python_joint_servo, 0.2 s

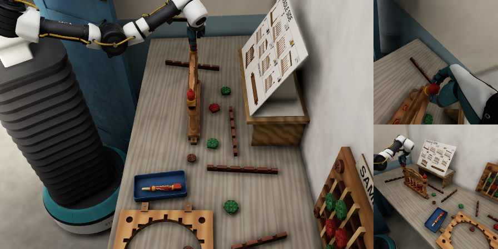R joints 58 13 52 42 -95 -62, 632 -262 244, 0 0 -100, 47 88 0, 26, tips 15 25 125, 24 65 126, 6 67 126, -9 40 66, -21 39 60. Torso joints 448. Base. Camera 42 -1302 1024, 31 61 -73, 86 -51 -6
arm.servo_j([1.012, 0.233, 0.912, 0.734, -1.666, -1.086])
arm.gripper.move(0.026)
arm.move_thumb(0.015, 0.025, 0.125)
arm.move_index(0.024, 0.065, 0.126)
arm.move_middle(0.006, 0.067, 0.126)
arm.move_ring(-0.009, 0.040, 0.066)
arm.move_little(-0.021, 0.039, 0.060)
torso.move(0.448)
base.move(0.000, 0.000, 0.000)

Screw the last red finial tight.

arm.servo_j([0.869, 0.223, 1.166, 0.633, -1.585, -0.741])
arm.gripper.move(0.010)
arm.move_thumb(0.016, 0.037, 0.122)
arm.move_index(0.023, 0.061, 0.124)
arm.move_middle(0.006, 0.063, 0.124)
arm.move_ring(-0.009, 0.040, 0.063)
arm.move_little(-0.021, 0.039, 0.058)
